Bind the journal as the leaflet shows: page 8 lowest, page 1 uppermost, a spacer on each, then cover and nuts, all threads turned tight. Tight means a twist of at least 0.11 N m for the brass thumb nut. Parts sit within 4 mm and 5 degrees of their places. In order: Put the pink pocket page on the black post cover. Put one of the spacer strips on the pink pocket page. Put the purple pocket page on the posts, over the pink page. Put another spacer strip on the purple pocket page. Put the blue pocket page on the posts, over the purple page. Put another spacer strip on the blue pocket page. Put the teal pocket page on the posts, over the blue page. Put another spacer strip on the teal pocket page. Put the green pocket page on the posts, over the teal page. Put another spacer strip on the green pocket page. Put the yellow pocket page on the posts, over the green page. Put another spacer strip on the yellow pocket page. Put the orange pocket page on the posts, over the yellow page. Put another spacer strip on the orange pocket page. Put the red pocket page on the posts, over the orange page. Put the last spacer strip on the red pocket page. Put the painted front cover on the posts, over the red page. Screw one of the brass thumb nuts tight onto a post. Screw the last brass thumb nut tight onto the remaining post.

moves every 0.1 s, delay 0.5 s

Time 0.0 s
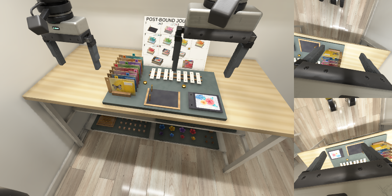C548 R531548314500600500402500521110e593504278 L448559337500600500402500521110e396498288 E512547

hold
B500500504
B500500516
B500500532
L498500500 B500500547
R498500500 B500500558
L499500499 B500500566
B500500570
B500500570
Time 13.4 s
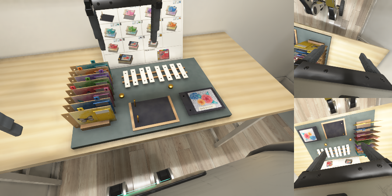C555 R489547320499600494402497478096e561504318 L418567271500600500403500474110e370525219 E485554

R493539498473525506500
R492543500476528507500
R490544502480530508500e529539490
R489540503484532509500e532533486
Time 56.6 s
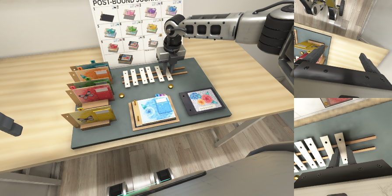C555 R524612366500600500598500520021e574536318 L418567271500600500403500474110e370525219 E485554

R478476463
R475482457e500486501
R474487454e497489501
R473490454
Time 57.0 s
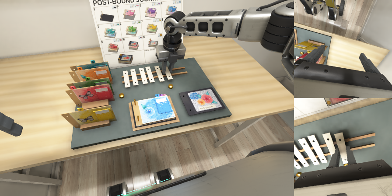C555 R522607363500600500598500520021e576534318 L418567271500600500403500474110e370525219 E485554

R472493454
R471496453
R471499453
R472501454
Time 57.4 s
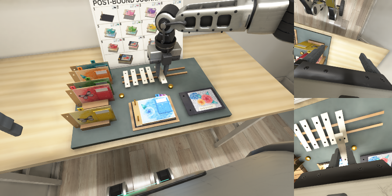C555 R512598345500600501598500520021e577528318 L418567271500600500403500474110e370525219 E485554

R474505460
R478508468
R486508480
R494506491
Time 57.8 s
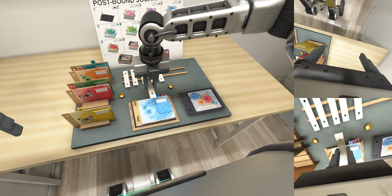C555 R500596325500600500598500520021e570527320 L418567271500600500403500474110e370525219 E485554

hold
R500501500
hold
hold
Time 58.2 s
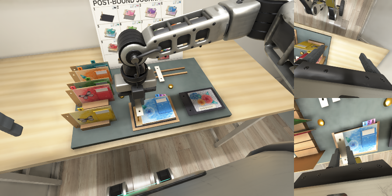C555 R490599311500600500598500520021e560530322 L418567271500600500403500474110e370525219 E485554

R500500500
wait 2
R500505500
R500510500
R499511501e495503500
R499509501
R501505500
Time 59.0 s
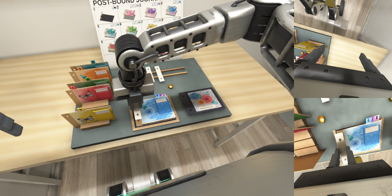C555 R490600311500600500598500520021e560530322 L418567271500600500403500474110e370525219 E485554

R503503498
R502503499
R500503500
R499503500500500499500
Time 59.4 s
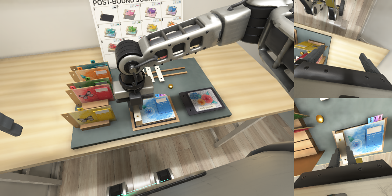C555 R490603311500600500598500520021e559531322 L418566271500600500403500474110e370525219 E485554

hold
hold
R500499501
R500500501
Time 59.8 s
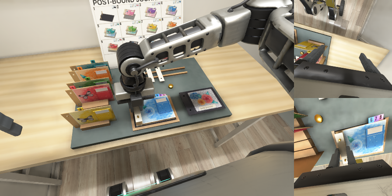C555 R490605311500600500598500520021e559532322 L418566271500600500403500474110e370525219 E485554

R501504500
R501510499
R501512499
R501511499
R501507499
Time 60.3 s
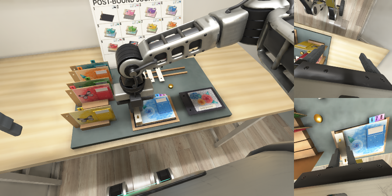C555 R490605311500600500598500520021e559532322 L418566271500600500403500474110e370525219 E485554

R501503499500500500510
R501501499500500500509
hold
hold
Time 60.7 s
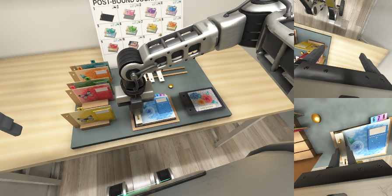C555 R490609311500600500598500520021e559534321 L418566271500600500403500474110e370525219 E485554

R500499500
R500492500
R499483501500498501490
R498476503499492506500
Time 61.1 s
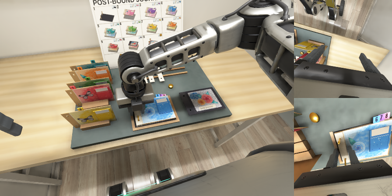C555 R490610310500600501598500520030e559535321 L418566271500600500403500474110e370525219 E485554

R497475506498486511500
R494480513498478516500
R491486520499473520500
R488489526500472523500
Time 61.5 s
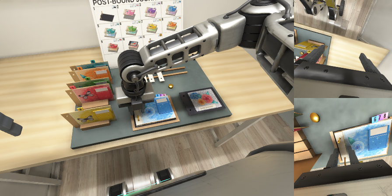C555 R490606310499600501598500521020e559533321 L418566271500600500403500474110e370525219 E485554

R487490531503472524500
R486491534506473525500
R485492536508474526500
R484493538511476527500
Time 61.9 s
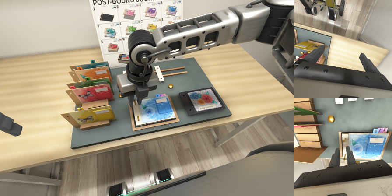C555 R488598316478597495585522549020e571532319 L418566271500600500403500474110e370525219 E485554

R483494538513477527500
R482495537516479527500
R482495536518481528500
R482496535520484528500
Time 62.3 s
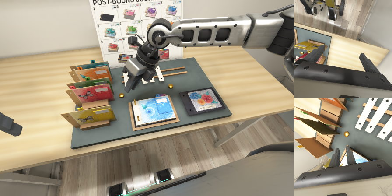C555 R482594330448584486547542578020e579539316 L418566271500600500403500474110e370525219 E485554

R481497532521486527500
R480500524519489523500
R480502517515493518500
R485503509509496510500
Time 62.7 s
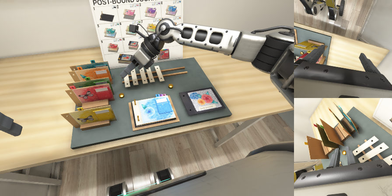C555 R475591346423561482504533594020e575552314 L418566271500600500403500474110e370525219 E485554

R490503503504498504500
R495501500502500501500
hold
hold
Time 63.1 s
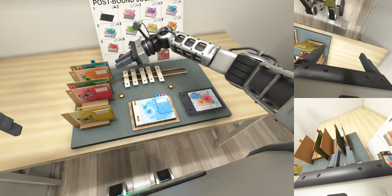C555 R466591357409537481481504598020e562562313 L418566271500600500403500474110e370525219 E485554

hold
R494503499
R487505498
R482507496
